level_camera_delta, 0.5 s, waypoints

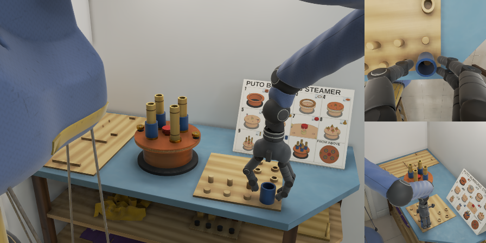R 270 644 940, 0 100 -1, 91 -1 -42, 55, tips 0 -39 176, 15 38 178, -15 38 178. Base. Camera 696, 0 40 92, 100 0 0

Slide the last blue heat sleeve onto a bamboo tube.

R500500500500500500489t500506500i500493500m500493500 B500500500
